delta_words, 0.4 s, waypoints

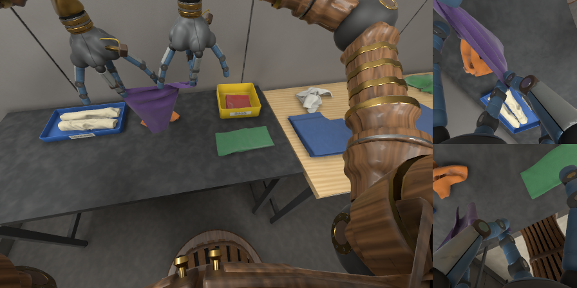R -72 332 513, -4 100 -2, 36 0 -93, 0, tips 0 -3 178, 115 0 177, -13 5 181, -115 0 177. L -311 345 469, 8 100 3, 35 0 -94, 0, tips 0 9 182, 116 0 177, -3 -8 183, -116 0 177. Base. Head -10 54. Camera 648, 0 81 58, 100 0 0

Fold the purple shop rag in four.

R left 5 down 8 away 2 tipaway 1 cw 1 tipright 2t500512493i500500500m513476487r500500500 L left 9 up 5 away 4 tipnear 1 cw 1 tipleft 4t500482490i500500500m502525487r500500500 B500500500
